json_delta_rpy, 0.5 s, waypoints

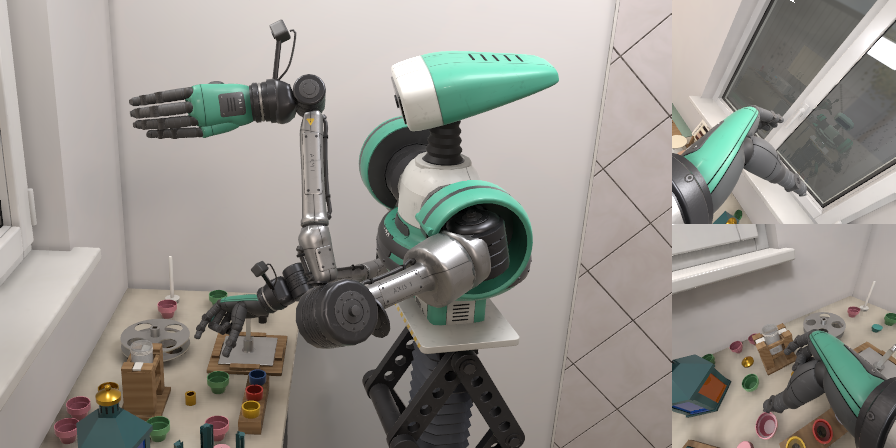R 426 -151 184, 59 38 -71, 55 -83 1, 56, tips 15 -4 125, 15 91 125, 6 44 74, -10 40 66, -22 39 59. L 500 121 765, 71 -66 -23, -70 -71 -11, 96, tips 15 12 123, 21 -106 124, 4 -106 125, -13 -107 122, -28 -104 102. Base. Camera 511 1447 1108, -19 -90 -38, -98 20 3

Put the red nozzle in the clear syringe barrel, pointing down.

{"right": {"position": {"x": -79.1, "y": -17.2, "z": -58.5}, "rotation": {"roll": -2.1, "pitch": 3.1, "yaw": -8.7}, "grip": 0.33, "thumb": {"thumb_x": 0.0, "thumb_y": 17.6, "thumb_z": -0.2}, "index": {"index_x": 0.0, "index_y": -12.3, "index_z": 0.0}, "middle": {"middle_x": -0.1, "middle_y": -0.5, "middle_z": -0.2}, "ring": {"ring_x": 0.6, "ring_y": 0.1, "ring_z": 0.2}, "little": {"little_x": 0.2, "little_y": 0.0, "little_z": -0.2}}, "left": {"position": {"x": -0.7, "y": 0.0, "z": 0.2}}, "base": {"forward": 0.1, "left": 0.1, "turn_left": 0.0}}
